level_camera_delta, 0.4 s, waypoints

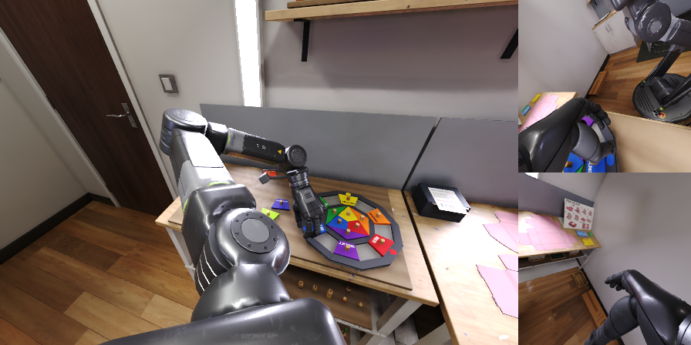R 364 28 -411, 0 100 0, 98 0 19, 96, tips 15 -12 123, 21 106 124, 4 106 125, -13 107 122, -28 104 102. L 112 501 380, 0 100 -5, -43 5 90, 26, tips 15 -26 125, 24 -68 125, 6 -68 125, -10 -40 66, -21 -39 60. Base. Head 79 36. Camera 580, -3 59 81, 100 5 0

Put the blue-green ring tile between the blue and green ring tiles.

R500500500 L387501536503447501501t500500500i500499500m500500500r500500499l499500499 B500500500
